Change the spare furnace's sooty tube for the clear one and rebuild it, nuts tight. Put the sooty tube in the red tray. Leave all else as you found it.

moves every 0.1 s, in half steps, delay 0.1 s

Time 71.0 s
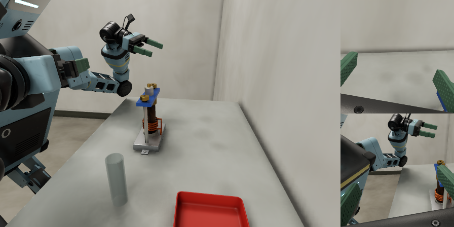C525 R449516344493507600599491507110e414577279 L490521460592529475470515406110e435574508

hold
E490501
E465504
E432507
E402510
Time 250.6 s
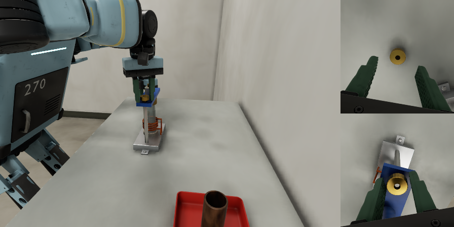C525 R484553393500600500407500462042e445494326 L476583461500600500576500435055e453509531

hold
R500498500 L500502500
R500482498 L500516500
R500466496500498498520e492480497 L500534500
R504454479503484490500e481476478 L500546500
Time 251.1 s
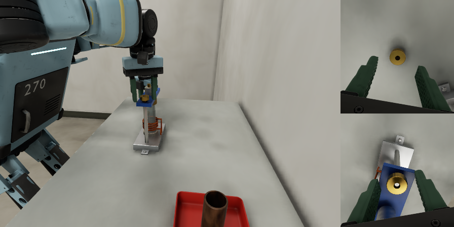C525 R484551393500600500407500462050e444493326 L476584461500600500576500435055e453509531

R506452461504468479500e469478453 L500548498
R511466434502452468500 L500538498
R513486418497440458500 L500526498500500500460
R514492410491436453500 L500514500500500500460
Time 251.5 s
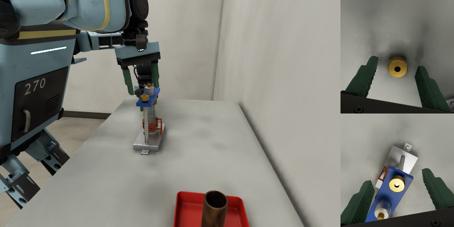C525 R486542384514599504419514443070e438489316 L476594461500600500576500435055e455514530

R514490410484438451500 L500504500500500500460
R514488410476440450500 L500500500500500500468
R514490410470442451500
R514490410462446452500e414526435
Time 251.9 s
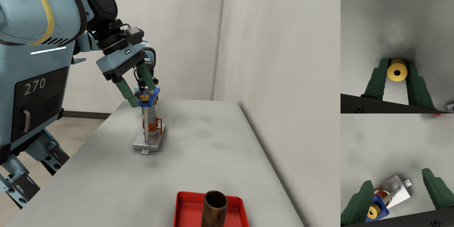C525 R489540365546588508463527411070e421495295 L476596461499600500576501435027e455515530

R512490414458452452500
R509488433466464464500
R505494455475478477500 L500496500
R504498479487490487500 L500480502
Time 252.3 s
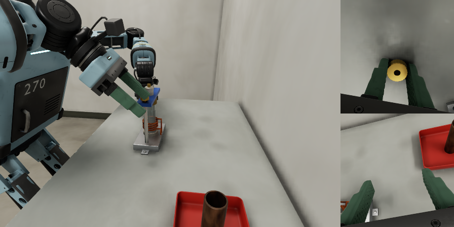C525 R491538347570571507503506400070e404502283 L476596461499600500576501435026e455515530

R502500496 L500462502
L500454500
L500458498
L500474500
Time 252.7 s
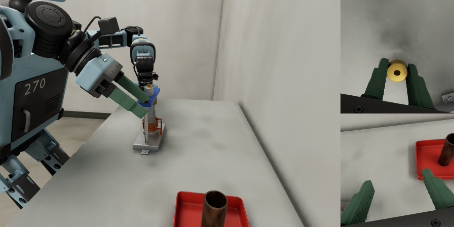C525 R491537344574567506508500400070e401503282 L476589461500600500576500435026e454512531

hold
R502500500
L500500500
L500498498
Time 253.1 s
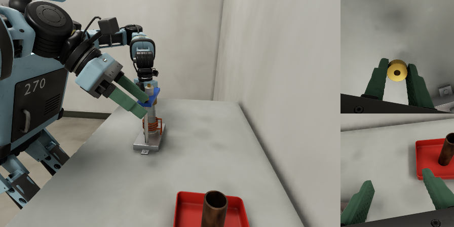C525 R492537344574567506508500400070e401503282 L476586461499600500576500435026e454510531

L503484492500498500500
L506466483500494498500
L511442469500490498500
L513422456500486500500e516458464
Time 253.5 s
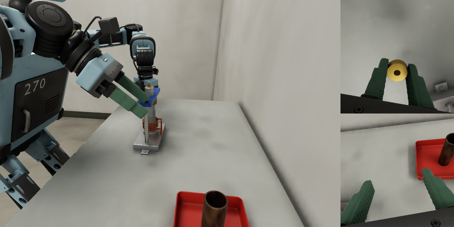C525 R492537344574567506508500400070e401503282 L477582459500600500578500437026e454509530

L517412452500484500500e516452460
L517408452502484500500e513450458
L517406452500482500500e513454454
L516410450500482500500e509452453
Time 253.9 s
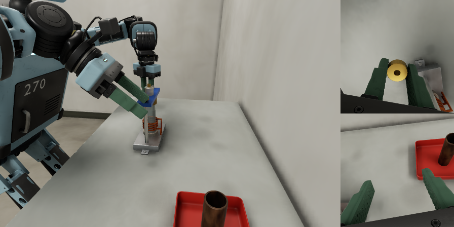C525 R492537344574567506508500400070e401503282 L480563449500600500584500446026e457499522

L518420446500482500500
L519432439500480500500
L523460433500476500500
L522484431500476498500
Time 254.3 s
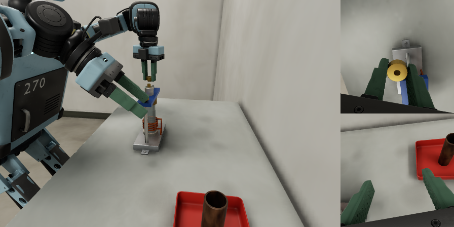C525 R492537344574567506508500400070e401503282 L484546437499600500591501458026e460490510

L516502450500484498500
L511508473500492498500
L505506491
L500502498500498500500
